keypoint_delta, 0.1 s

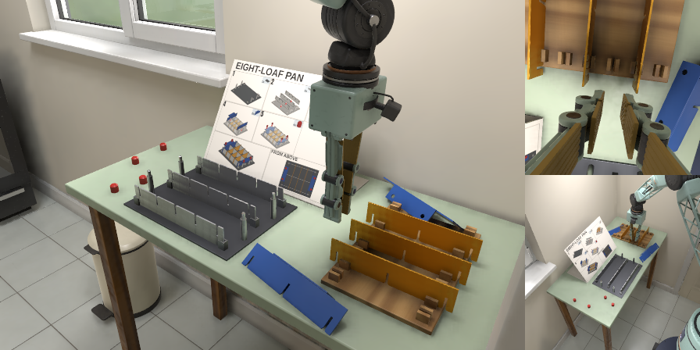R 139 431 681, 0 100 1, -61 0 -79, 24. Base. Camera 542, 0 47 88, 100 1 0

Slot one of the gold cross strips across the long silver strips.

R533500461503500497503500497 B500500500
